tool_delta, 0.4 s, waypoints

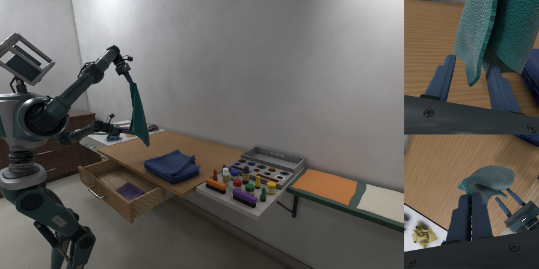R -463 66 1420, 38 91 17, -4 20 -98, 4. L -502 393 1405, 82 32 48, 50 2 -87, 40. Base. Camera 1403, 0 29 96, 100 1 0

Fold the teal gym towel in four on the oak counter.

R500500500500500500496 L500500500500500500490 B500500500
